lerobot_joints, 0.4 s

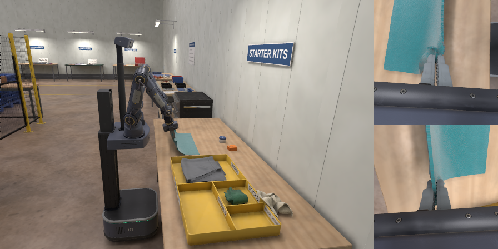R joints 19 13 11 134 -31 20 -74, 357 -221 968, 24 17 -96, 97 0 24, 3. L joints 30 16 3 126 30 39 -148, 358 224 980, 20 -58 -79, -97 0 -24, 3. Torso joints 580. Base. Camera 185 -1875 1594, 16 94 -30, 99 -16 2
{"right_j1.pos": 19.0, "right_j2.pos": 13.2, "right_j3.pos": 11.3, "right_j4.pos": 134.2, "right_j5.pos": -30.7, "right_j6.pos": 19.9, "right_j7.pos": -74.1, "right_grip.pos": 3, "left_j1.pos": 30.3, "left_j2.pos": 16.4, "left_j3.pos": 2.9, "left_j4.pos": 126.0, "left_j5.pos": 30.4, "left_j6.pos": 38.6, "left_j7.pos": -148.0, "left_grip.pos": 3, "t1.pos": 580.2, "forward.pos": 0.0, "left.pos": 0.0, "turn_left.pos": 0.0}

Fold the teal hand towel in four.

{"right_j1.pos": 17.9, "right_j2.pos": 13.8, "right_j3.pos": 8.0, "right_j4.pos": 137.8, "right_j5.pos": -34.9, "right_j6.pos": 15.6, "right_j7.pos": -71.1, "right_grip.pos": 0, "left_j1.pos": 32.9, "left_j2.pos": 16.9, "left_j3.pos": 3.1, "left_j4.pos": 129.0, "left_j5.pos": 32.1, "left_j6.pos": 36.3, "left_j7.pos": -152.8, "left_grip.pos": 0, "t1.pos": 580.2, "forward.pos": 0.0, "left.pos": -0.1, "turn_left.pos": 0.0}
